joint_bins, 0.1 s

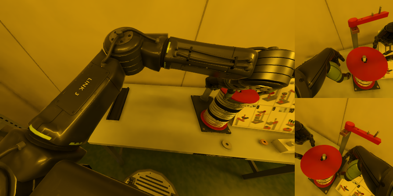R joints 83 61 -57 80 105 -76 0, 540 -311 246, -9 37 -93, 91 42 7, 29, tips 15 17 124, 15 77 125, 7 44 74, -10 41 66, -21 39 60. L joints 112 -9 -91 84 66 -91 125, 476 -175 246, 22 -30 -93, -90 -42 -8, 29, tips 15 -16 125, 15 -77 125, 6 -43 74, -10 -41 66, -21 -39 60. Torso joints 283. Base. Head 17 45. Camera 100 21 513, 67 21 -71, 30 -95 0

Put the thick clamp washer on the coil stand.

130 127 129 127 128 126 129 77 128 128 128 128 128 128 128 128 128 128 128 128 128 128 128 129 128 130 127 129 127 126 77 128 128 128 128 128 128 128 128 128 128 128 128 128 128 128 128 128 128 128 128 128
